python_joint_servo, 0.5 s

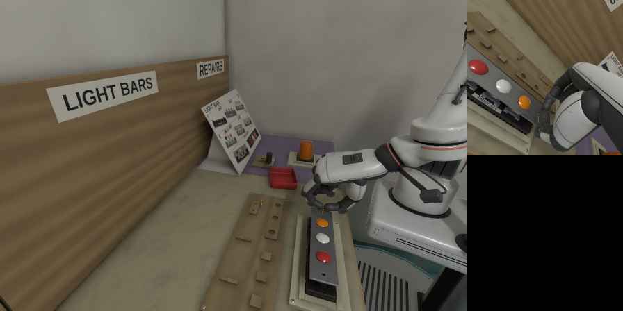R joints -76 -12 137 -75 64 76, 305 335 77, 18 -14 -97, 95 27 14, 0, tips 25 54 155, 27 77 157, 9 64 89, -15 61 80, -31 59 72. Torso joints 380. Base. Camera 239 851 471, 50 -74 -45, -83 -56 0
arm.servo_j([-1.331, -0.202, 2.395, -1.307, 1.113, 1.325])
arm.gripper.move(0.000)
arm.move_thumb(0.025, 0.054, 0.155)
arm.move_index(0.027, 0.077, 0.157)
arm.move_middle(0.009, 0.064, 0.089)
arm.move_ring(-0.015, 0.061, 0.080)
arm.move_little(-0.031, 0.059, 0.072)
torso.move(0.380)
base.move(0.000, 0.000, 0.000)

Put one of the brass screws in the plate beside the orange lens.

arm.servo_j([-1.333, -0.195, 2.401, -1.312, 1.105, 1.341])
arm.move_thumb(0.026, 0.060, 0.152)
arm.move_index(0.027, 0.072, 0.155)
arm.move_ring(-0.015, 0.062, 0.079)
arm.move_little(-0.030, 0.059, 0.072)
